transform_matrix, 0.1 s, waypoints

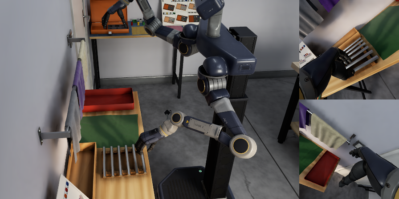R 484 -341 492, 0 0 -100, 100 0 0, 96, tips 15 -12 123, 21 106 124, 4 106 125, -13 107 122, -28 104 102. L 376 235 80, 21 1 -98, -98 -1 -21, 26, tips 15 -26 124, 21 -67 126, 4 -67 125, -12 -68 122, -28 -70 109. Base. Camera 492 1303 1057, -11 -83 -54, -99 12 1
right matrix: 0.000 1.000 -0.002 0.484 1.000 0.000 0.000 -0.341 0.000 -0.002 -1.000 0.492; gripper: 0.096; thumb: 0.015 -0.012 0.123; index: 0.021 0.106 0.124; middle: 0.004 0.106 0.125; ring: -0.013 0.107 0.122; little: -0.028 0.104 0.102
left matrix: 0.014 -0.978 0.210 0.376 -1.000 -0.013 0.006 0.235 -0.003 -0.210 -0.978 0.080; gripper: 0.026; thumb: 0.015 -0.026 0.124; index: 0.021 -0.067 0.126; middle: 0.004 -0.067 0.125; ring: -0.012 -0.068 0.122; little: -0.028 -0.070 0.109
base: 0.000 0.000 0.000

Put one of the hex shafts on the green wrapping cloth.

right matrix: 0.000 1.000 -0.001 0.484 1.000 0.000 0.000 -0.340 0.000 -0.001 -1.000 0.492
left matrix: 0.012 -0.980 0.198 0.381 -1.000 -0.011 0.008 0.231 -0.006 -0.198 -0.980 0.058; thumb: 0.015 -0.025 0.125; little: -0.027 -0.069 0.109
base: 0.000 -0.001 0.000
